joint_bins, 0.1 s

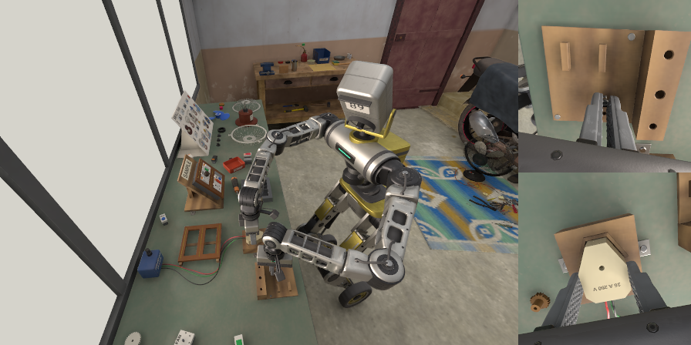R joints 95 -10 -106 46 -75 82 69, 523 67 55, 0 0 -100, 26 97 0, 50. L joints 74 42 -75 88 -102 94 109, 495 220 29, 0 0 -100, 90 -43 0, 7. Torso joints 328. Base. Camera 651 597 808, -23 -74 -63, -94 34 -5

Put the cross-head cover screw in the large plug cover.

128 128 128 128 128 128 128 152 128 128 128 128 128 128 128 0 128 128 128 128
